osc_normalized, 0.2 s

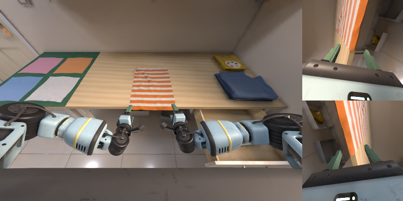R 510 -128 795, 93 7 -36, 37 -1 93, 70. L 501 116 796, 93 -7 -37, -37 0 -93, 72. Base. Head 0 52. Camera 191 0 1301, 62 0 -78, 0 -100 0

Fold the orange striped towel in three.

[0.073, -0.001, -0.017, 0.000, -0.027, -0.001, -0.28, 0.074, 0.007, -0.017, 0.001, -0.024, 0.000, -0.31, 0.000, 0.000, 0.000, 0.000, 0.000]
